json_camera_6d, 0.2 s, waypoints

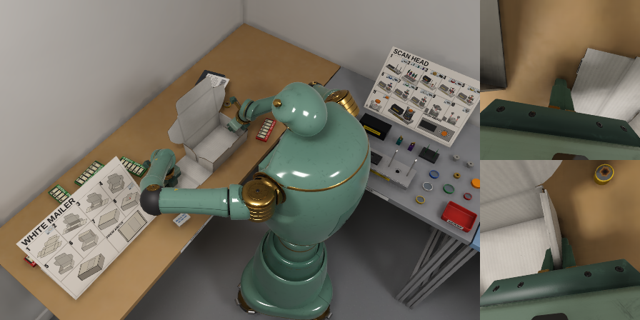R -36 -147 1864, -38 27 88, 63 -62 46, 9. L -288 125 1680, -2 61 79, 61 -62 50, 0. Base. Camera 2301, 0 -59 -81
{"right": {"position": [-0.036, -0.147, 1.864], "rotation": [-0.677, -0.732, -0.068, 0.629, -0.625, 0.463], "gripper": 0.009}, "left": {"position": [-0.288, 0.125, 1.680], "rotation": [-0.794, -0.494, 0.355, 0.607, -0.621, 0.496], "gripper": 0.000}, "base": [0.000, 0.000, 0.000]}

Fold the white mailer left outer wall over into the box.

{"right": {"position": [-0.037, -0.144, 1.869], "rotation": [-0.673, -0.736, -0.076, 0.629, -0.623, 0.465], "gripper": 0.008}, "left": {"position": [-0.287, 0.117, 1.688], "rotation": [-0.780, -0.507, 0.365, 0.625, -0.610, 0.488], "gripper": 0.000}, "base": [0.000, 0.000, 0.000]}
